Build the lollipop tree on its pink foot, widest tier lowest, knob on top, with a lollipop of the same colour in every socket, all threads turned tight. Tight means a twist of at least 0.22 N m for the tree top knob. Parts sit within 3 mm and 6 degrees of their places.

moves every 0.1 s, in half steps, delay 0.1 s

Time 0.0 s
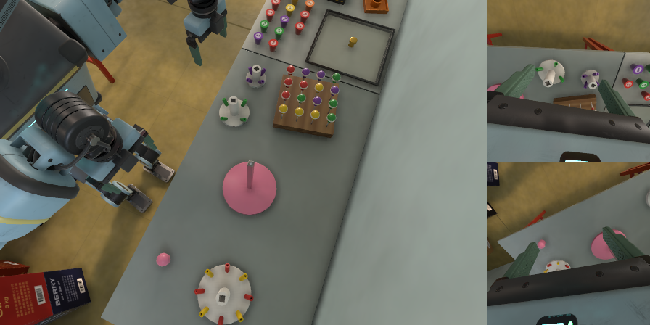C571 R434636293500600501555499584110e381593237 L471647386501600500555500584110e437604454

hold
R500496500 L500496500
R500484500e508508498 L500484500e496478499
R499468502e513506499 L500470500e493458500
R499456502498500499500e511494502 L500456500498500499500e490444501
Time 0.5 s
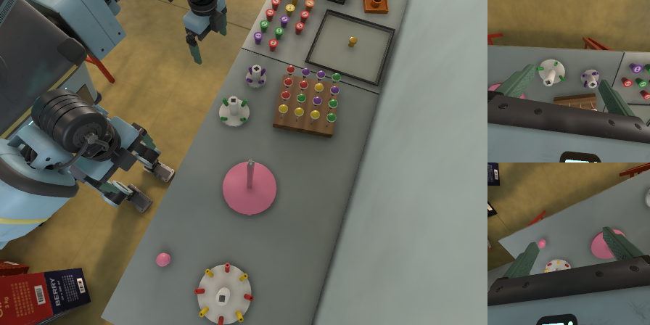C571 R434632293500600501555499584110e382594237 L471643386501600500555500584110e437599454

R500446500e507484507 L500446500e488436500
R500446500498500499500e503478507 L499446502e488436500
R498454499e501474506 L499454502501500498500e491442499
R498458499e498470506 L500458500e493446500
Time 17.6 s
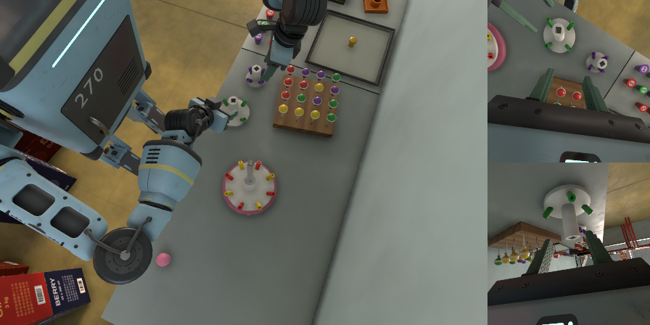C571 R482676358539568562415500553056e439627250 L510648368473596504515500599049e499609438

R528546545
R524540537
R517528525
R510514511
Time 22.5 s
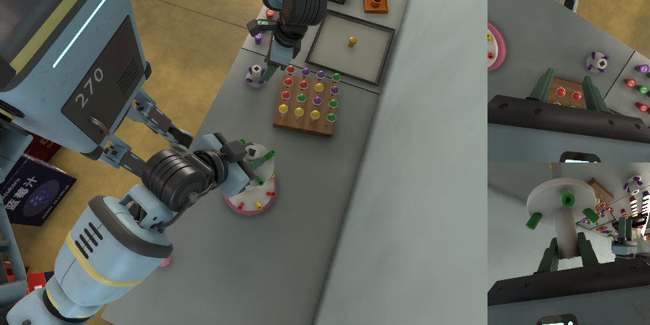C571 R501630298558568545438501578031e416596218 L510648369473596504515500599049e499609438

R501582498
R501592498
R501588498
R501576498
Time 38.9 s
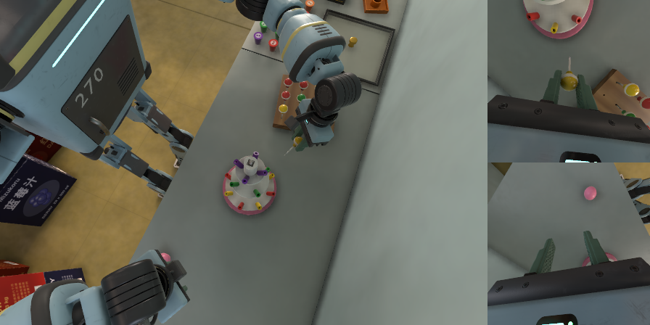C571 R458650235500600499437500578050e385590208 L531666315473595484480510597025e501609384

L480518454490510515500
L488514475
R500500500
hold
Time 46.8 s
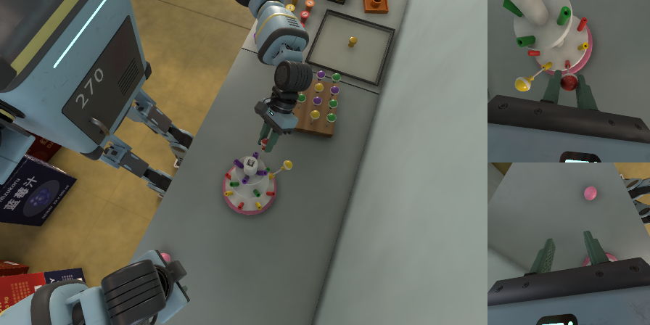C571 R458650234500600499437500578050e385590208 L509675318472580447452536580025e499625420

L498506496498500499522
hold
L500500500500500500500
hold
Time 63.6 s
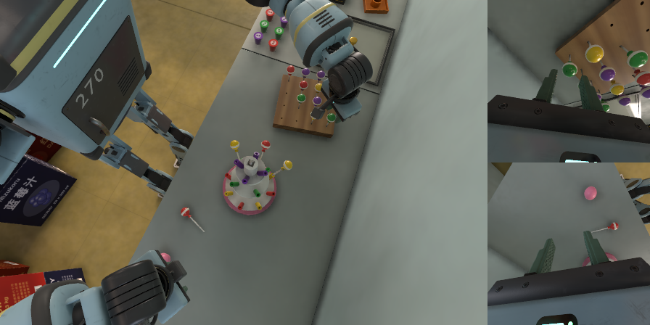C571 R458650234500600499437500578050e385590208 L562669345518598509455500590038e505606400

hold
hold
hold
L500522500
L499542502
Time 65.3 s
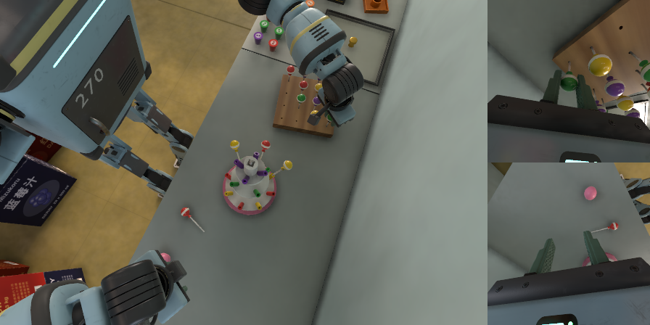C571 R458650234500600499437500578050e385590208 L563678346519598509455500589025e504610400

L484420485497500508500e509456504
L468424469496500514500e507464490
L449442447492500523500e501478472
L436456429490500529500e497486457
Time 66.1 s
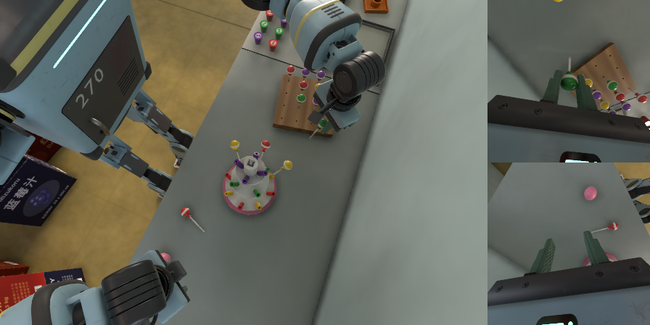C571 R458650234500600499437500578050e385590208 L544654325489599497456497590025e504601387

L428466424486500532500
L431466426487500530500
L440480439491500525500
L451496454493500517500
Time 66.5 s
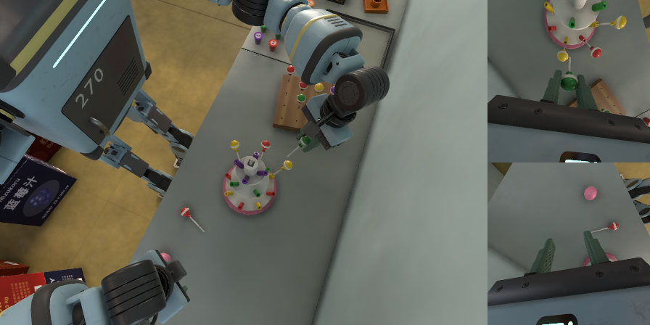C571 R458650234500600499437500578050e385590208 L527647307465593488457495590025e500600375

L473502475496500509500
L491500492
hold
hold
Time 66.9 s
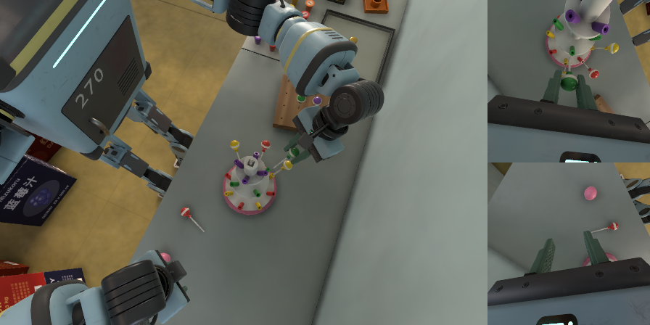C571 R458650235500600499437500578050e385590208 L523647304461591487457495590025e498601373

L492504502499500502500
L484508502
L483514501501500503500
L485518497e501506506
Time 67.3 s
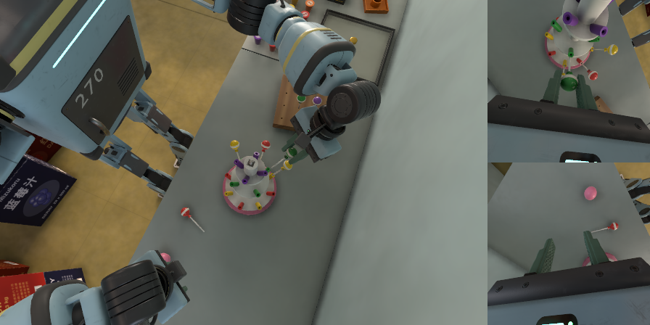C571 R458650234500600499437500578050e385590208 L521648304460591486458495590025e499603375

L483524493
L484524492
L489516495
hold
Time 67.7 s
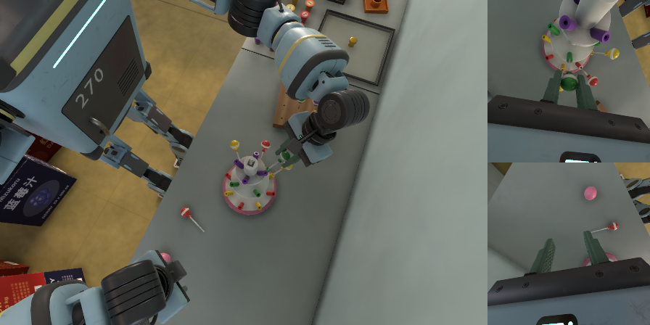C571 R458650234500600499437500578050e385590208 L518653303459590487458494590025e499605376

hold
L500500500500500500522
hold
hold
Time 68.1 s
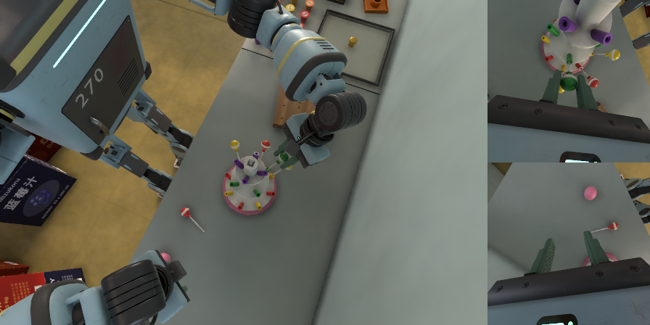C571 R458650234500600499437500578050e385590208 L518653303459590487458494590047e499606376

hold
L502496501
L513470506
L527446518499500497500
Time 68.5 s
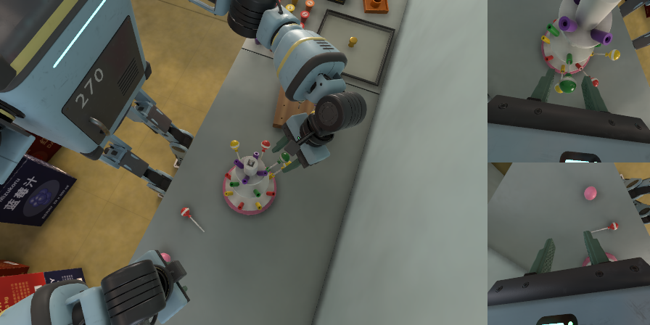C571 R458650234500600499437500578050e385590208 L518652303459590487458494590047e499604376

L534458551502500489497
L536488583505500484500
L536514602508500481500
L534528601506500480496e521508602
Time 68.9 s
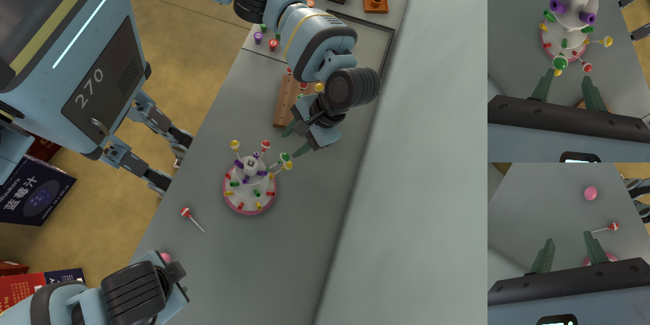C571 R458650234500600499437500578050e385590208 L525646316468594489457496590047e504603391

L532540597506500480500
L531544595508500481500
L530550594507498483500
L530550594507498483497
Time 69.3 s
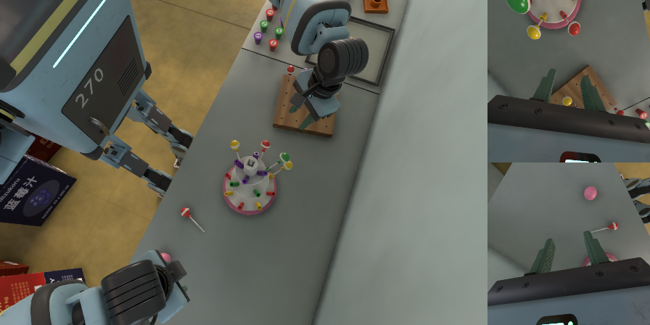C571 R458650234500600499437500578050e385590208 L533656339484598494456498590043e506606411

L530550594508500481500
L530550589508500481500e488506573
L527544580505500484500
L520534564503500488500
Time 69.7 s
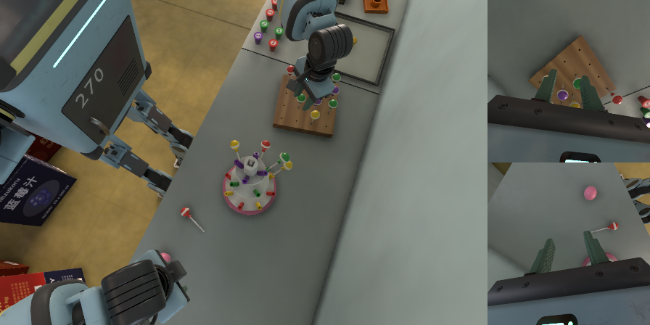C571 R458650234500600499437500578050e385590208 L539666358497600499455500589040e503608426

L512520537503500492500
L504508512
hold
hold
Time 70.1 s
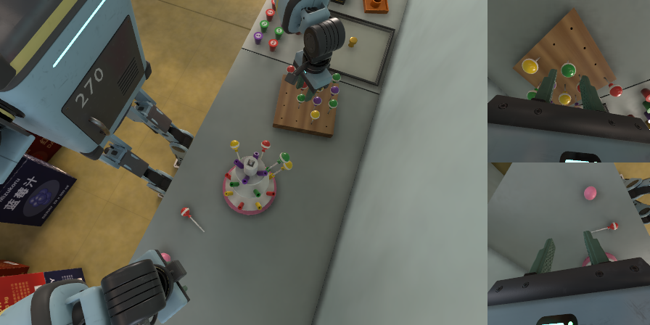C571 R458650234500600499437500578050e385590208 L541669363500600500455500590040e502609430

hold
hold
hold
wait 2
L498520499
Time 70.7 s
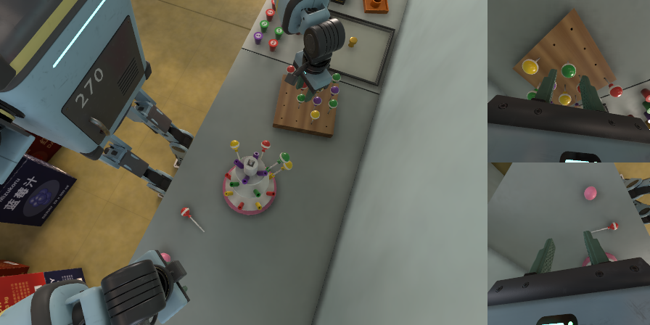C571 R458650234500600499437500578050e385590208 L541669363500600500455500589040e502609430

L499542497
L500552500
L502542501
L500524500
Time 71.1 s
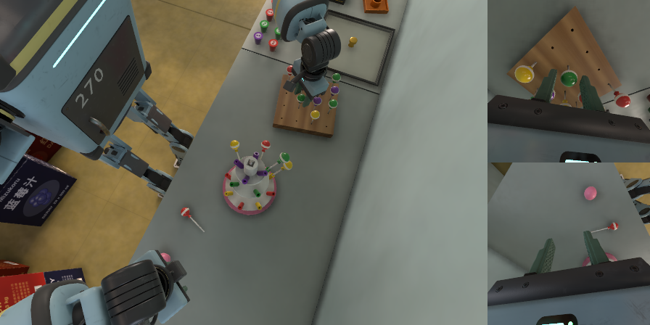C571 R458650234500600499437500578050e385590208 L541679363500600500455500589040e501613429

hold
hold
L500500500500500500480
hold
hold
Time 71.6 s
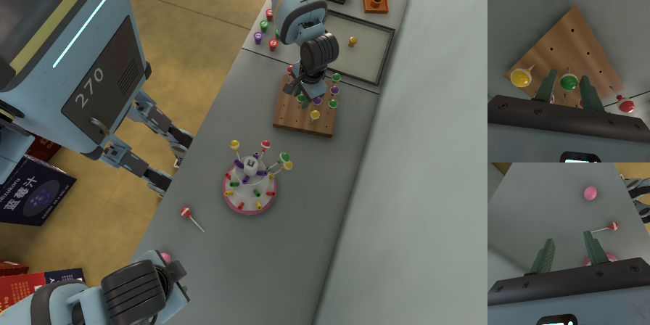C571 R458650234500600499437500578050e385590208 L541679363500600500455500589026e501614428

hold
L500494500
L500466500
L495436497498500499494e505468511
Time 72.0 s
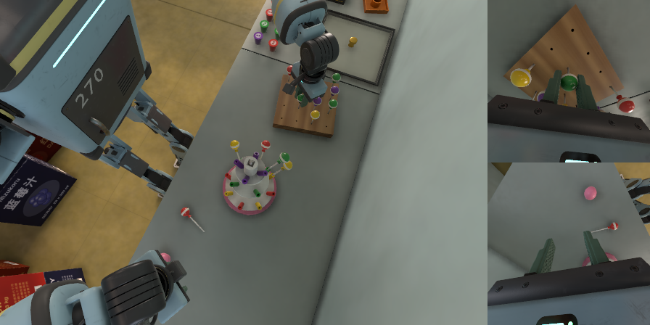C571 R458650234500600499437500578050e385590208 L541678363500600500455500589025e501613429

L479422484494500498500e505464515
L460426469489500498500
L438444452483500496500
L427460440477500492500
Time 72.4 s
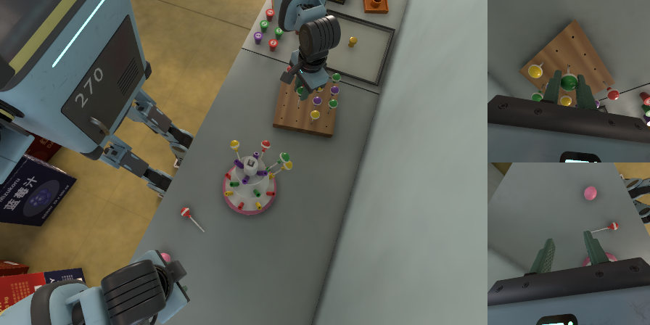C571 R458650234500600499437500578050e385590208 L533661356503600492456508589025e502607432

L421468434475500491500
L420468433474502492500
L420470433476502494500e502504494
L420470433474500492500
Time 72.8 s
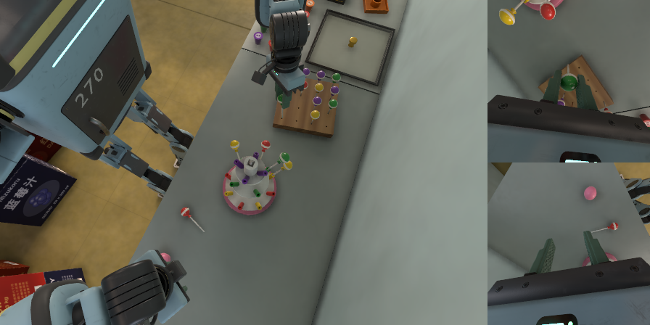C571 R458650234500600499437500578050e385590208 L518655344509597476457525587025e501609433

L420468433474500492500
L420466433475502491500
L420468433477502492500
L423472435476502494500
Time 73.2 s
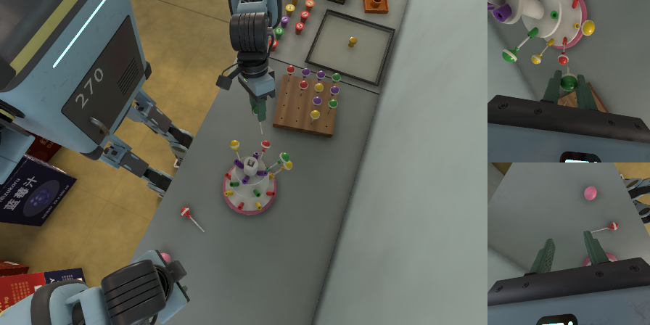C571 R458650235500600499437500578050e385590208 L501649330515590459460544581025e502612427

L439484443480500494500e504516457
L459498454484500495500e502514463
L480502472
hold
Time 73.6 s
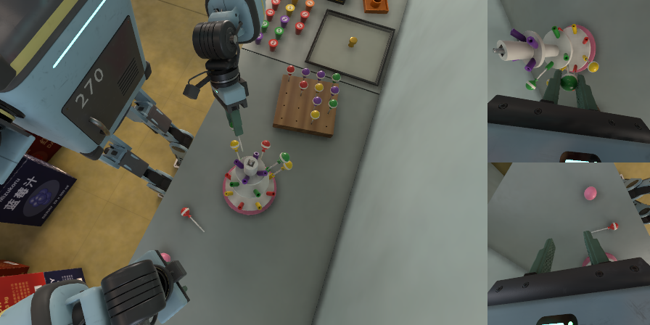C571 R458650234500600499437500578050e385590208 L489646318519583447462556574025e503615419

L500500500
hold
hold
hold
L503508495499502502500
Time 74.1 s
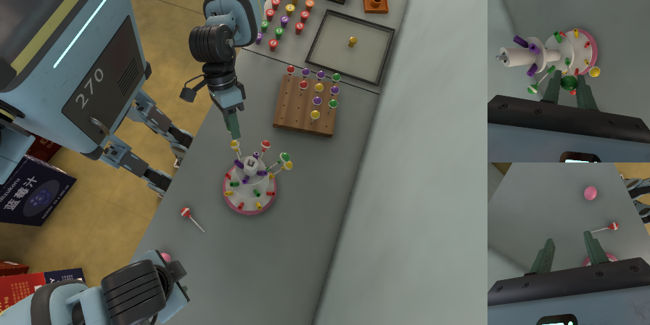C571 R458650234500600499437500578050e385590208 L489646318519583447463556574025e503615419

L507516493496502502500
L508522488
L509522487
L507524483
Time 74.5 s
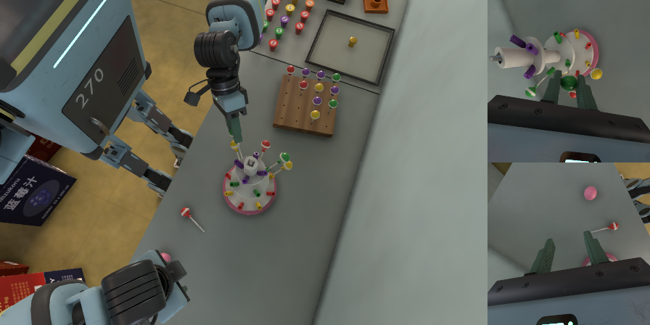C571 R458650235500600499437500578050e385590208 L491650315517582446463557574025e502618419

L507526483
L505518489
L502506497500500500522
hold
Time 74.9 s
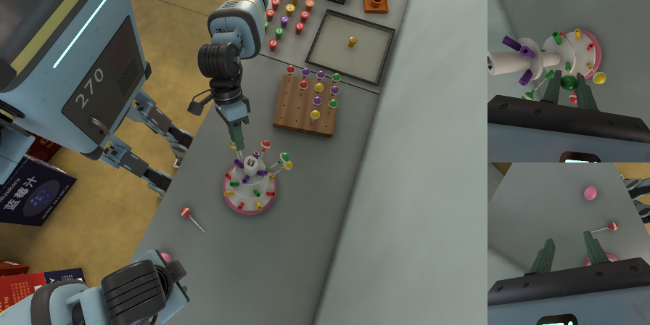C571 R458650235500600499437500578050e385590208 L492654313517582446463556574029e501620417

hold
hold
L501496503
L500476522
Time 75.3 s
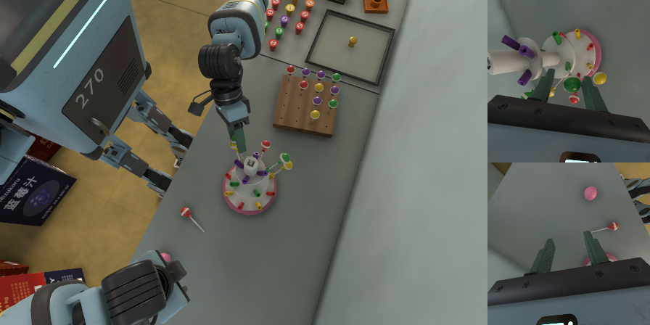C571 R458650234500600499437500578050e385590208 L492653314517582446463556574047e501620417

L507460540504500501500
L537478553512500503500
L569510559520500506497e501468546
L586528559522500507500e499472542
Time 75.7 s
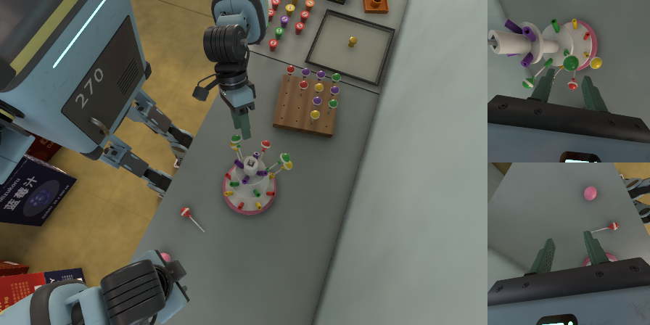C571 R458650234500600499437500578050e385590208 L501651325515588454461547579044e502614425

L588530555522498507500
L587534557523498508500
L587532557523500508500
L589532558523500505500
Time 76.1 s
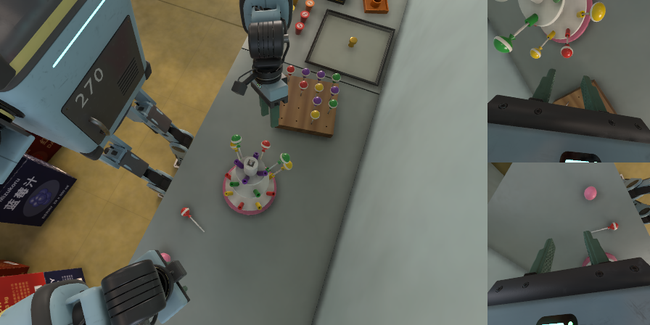C571 R458650234500600499437500578050e385590208 L517657336510594468458533585044e501611430

L587532557523498505497
L586532559524498506500
L587530557524500506500e508488481
L585530556523500505500e510488473
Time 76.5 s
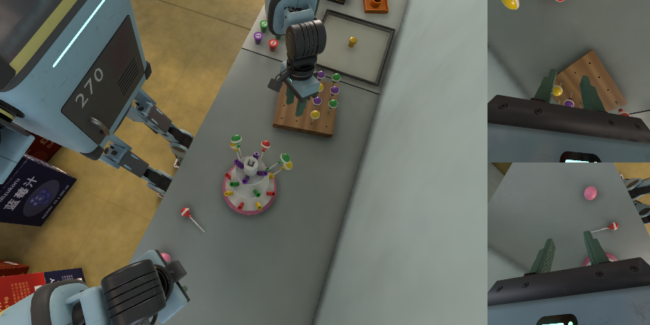C571 R458650234500600499437500578050e385590208 L538664350504599486456514589041e502609428

L584528555523498505500e509492468
L574526551520498506500e508496462
L560518539517498504497
L535512523
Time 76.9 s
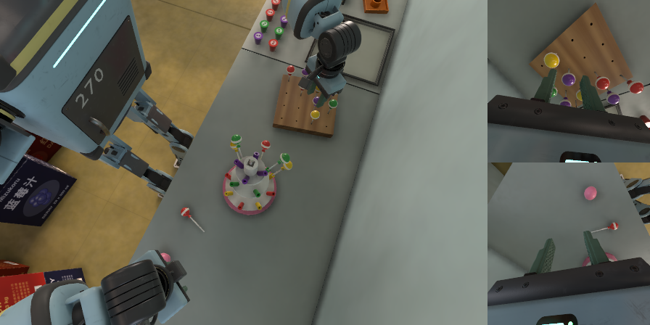C571 R458650234500600499437500578050e385590208 L552668359500600499455501589038e504608421

L512506508503500499500
hold
hold
hold
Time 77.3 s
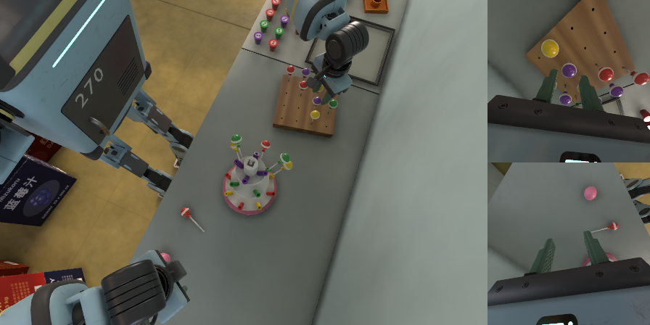C571 R458650234500600499437500578050e385590208 L553669360500600500455500589038e504608420

hold
L498522499
L498542499
L498550499
L500540500
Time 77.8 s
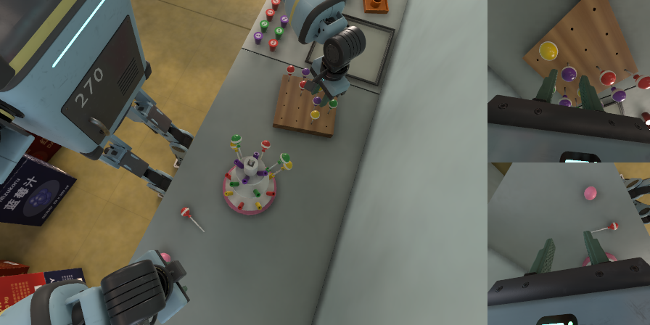C571 R458650234500600499437500578050e385590208 L553675360500600500455500589038e504611419

L500524500
hold
L500500500
L500500500500500500482
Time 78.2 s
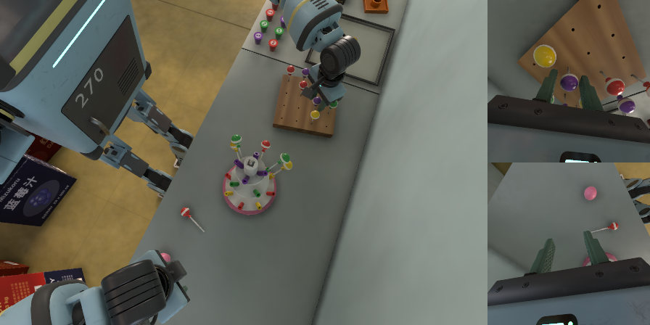C571 R458650234500600499437500578050e385590208 L553679360500600500455500589038e503613418

hold
hold
hold
L498494499
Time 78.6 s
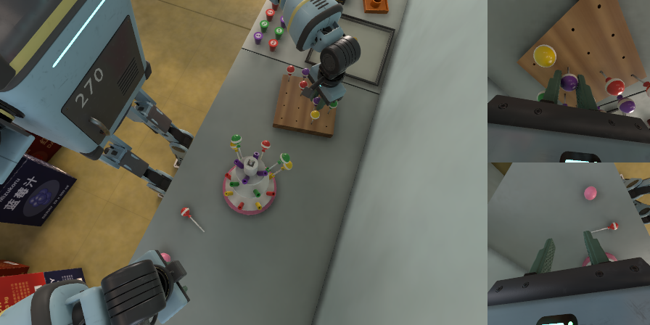C571 R458650234500600499437500578050e385590208 L553679360500600500455500589025e503613418

L498464499500500500494
L496432499
L481414490494500501500e507460522
L459414475488500507500
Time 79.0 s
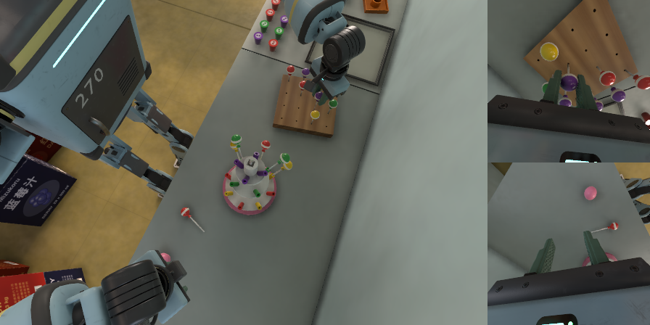C571 R458650234500600499437500578050e385590208 L551667359500600498455502589025e504607421

L441422459483500511500
L427432447478500512500
L422440440475502512500
L425438436475502512500
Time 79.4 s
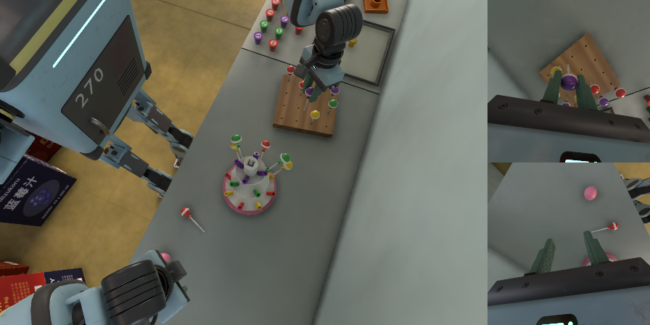C571 R458650234500600499437500578050e385590208 L535650347492598481455513589025e504605426

L428438434475500512500e501492498
L431436431474500514500e503492492
L433436427474500514500e505496484
L437438425475502512500e505500477
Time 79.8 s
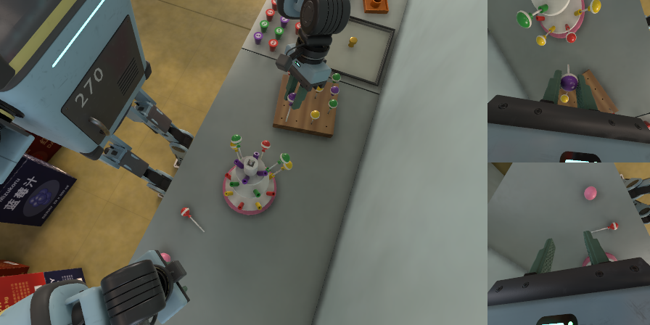C571 R458650235500600499437500578050e385590208 L520637332483592464454525585025e505603424

L441436423475502512500
L445436423475500512500
L452460430479500510500
L464480443486500507500
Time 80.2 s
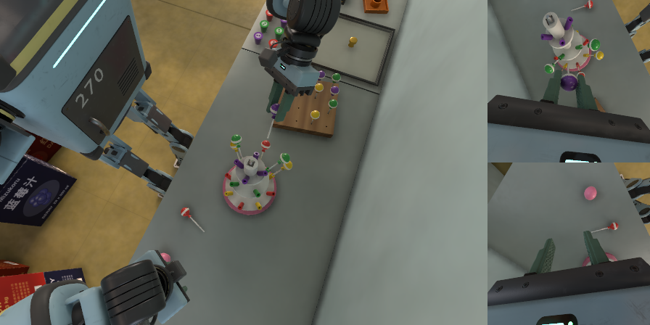C571 R458650234500600499437500578050e385590208 L509626316476583450452535581025e506604417

L481494466
L495498489497500501500
hold
hold
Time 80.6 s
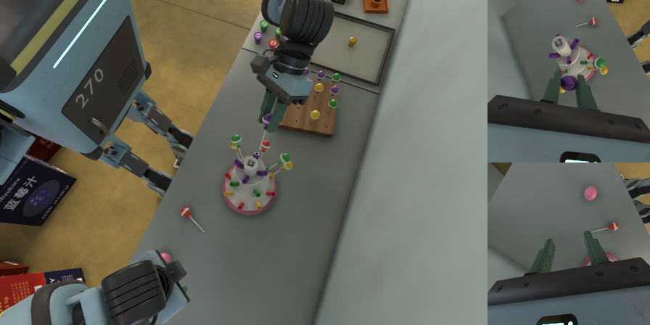C571 R458650235500600499437500578050e385590208 L508626314475582448452536580025e506605414

hold
hold
L498508496498500503500
L493514493495502504500
L490520489495502504500
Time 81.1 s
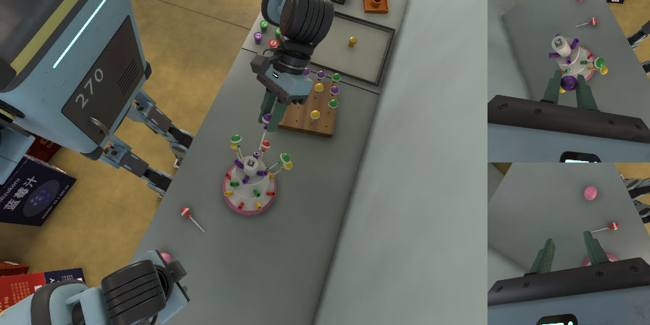C571 R458650234500600499437500578050e385590208 L507627313474581447451536580025e505606414

L493520486
L494524484
L494524484
L495516489
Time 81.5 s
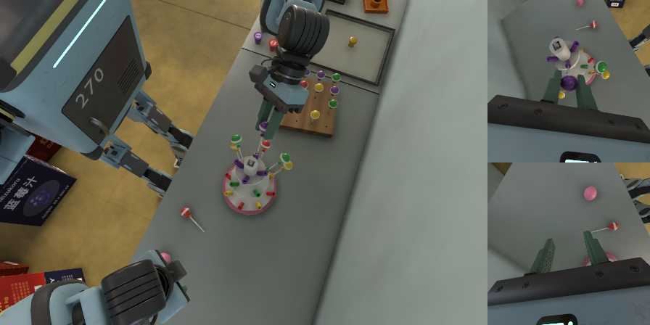C571 R458650234500600499437500578050e385590208 L506631310473580446452537579025e505609412

L498506496500500500522
hold
hold
hold
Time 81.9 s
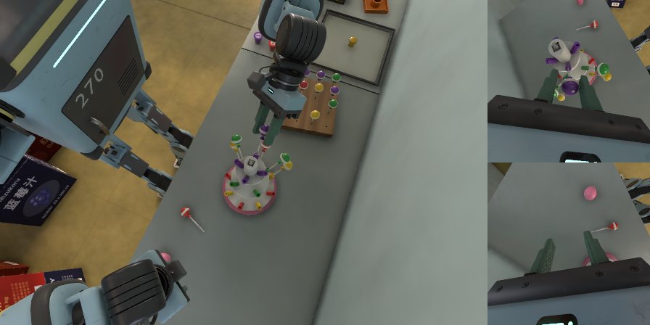C571 R458650234500600499437500578050e385590208 L505633309473580446452537579047e505610412

L502496504
L512478522501500498500
L525462545504500498500
L538480570511500495500e501470546
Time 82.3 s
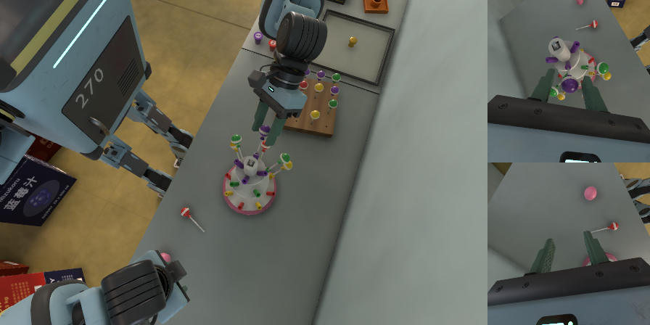C571 R458650234500600499437500578050e385590208 L507630312473580447452537580047e505607415

L546514587517500492500
L548534594521500490500
L550542592521500490497
L548544591521500490500
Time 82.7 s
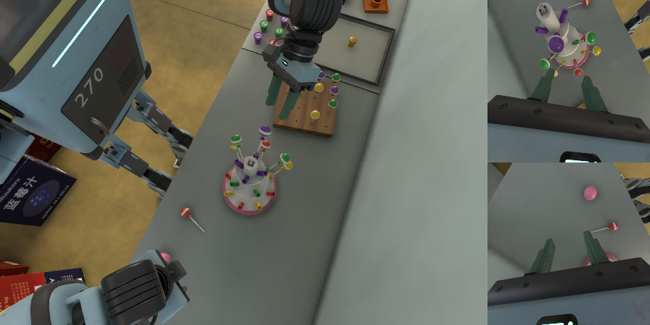C571 R458650235500600499437500578050e385590208 L516633331478588457454530584046e504604426

L548548591522498488500
L549550589522498488500
L549552589521500490500e489496538
L546554587521500490500e488496537
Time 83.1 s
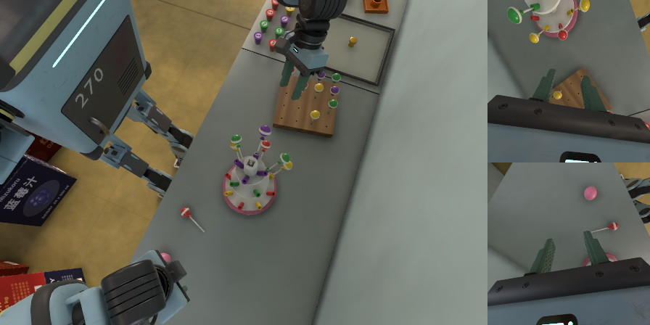C571 R458650234500600499437500578050e385590208 L527643350486595471455520587044e501604436

L545556585521500490497e488500533
L545558585521498490500
L545560585518498490500
L544560582518500490500
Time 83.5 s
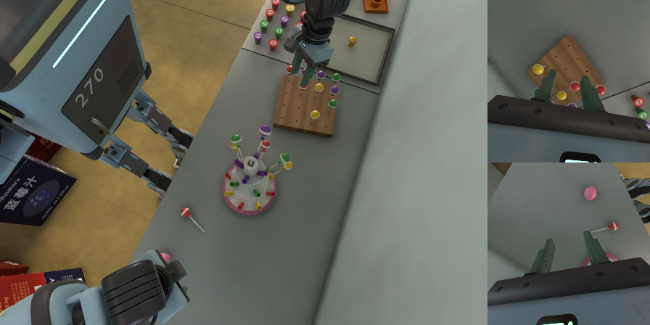C571 R458650234500600499437500578050e385590208 L537657371494599487455509589041e498605442

L541562580518500490500
L536556569517500492500
L529544557514500493497
L518524531
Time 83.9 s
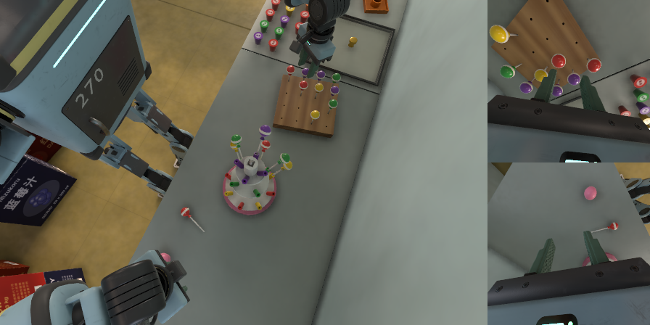C571 R458650234500600499437500578050e385590208 L544667385498600498455501589040e496608446

hold
L500500500
hold
hold
